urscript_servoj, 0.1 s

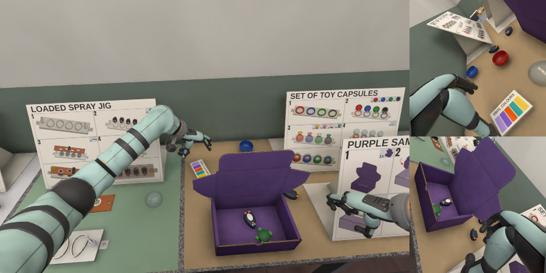R joints 7 53 3 131 95 -93 23, 379 -269 954, 2 2 -100, 74 67 3, 28, tips 13 11 91, 13 67 92, 5 37 62. L joints 53 29 -29 71 88 -80 -8, 597 122 894, 1 -2 -100, -54 84 -2, 81, tips 13 11 103, 18 -89 104, 4 -89 105. Torso joints 273. Base. Camera 128 12 1407, 73 12 -67, 15 -99 -2
servoj([0.1256, 0.9263, 0.0576, 2.2905, 1.6525, -1.6269, 0.3929]) # right
rq_move(166) # right
set_thumb([0.013, 0.011, 0.091]) # right
set_index([0.013, 0.067, 0.092]) # right
set_middle([0.005, 0.037, 0.062]) # right
servoj([0.9178, 0.5136, -0.5048, 1.2309, 1.5287, -1.3892, -0.1386]) # left
rq_move(0) # left
set_thumb([0.013, 0.011, 0.103]) # left
set_index([0.018, -0.089, 0.104]) # left
set_middle([0.004, -0.089, 0.105]) # left
set_torso([0.273])
set_base([0.000, 0.000, 0.0000])

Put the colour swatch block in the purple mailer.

rq_move(167) # right
set_thumb([0.012, 0.011, 0.091]) # right
set_middle([0.005, 0.037, 0.063]) # right
servoj([0.8976, 0.5025, -0.5108, 1.2289, 1.5042, -1.3626, -0.1498]) # left
rq_move(20) # left
set_thumb([0.013, 0.004, 0.104]) # left
set_index([0.018, -0.084, 0.105]) # left
set_middle([0.004, -0.083, 0.105]) # left
set_base([0.000, 0.000, 0.0001])
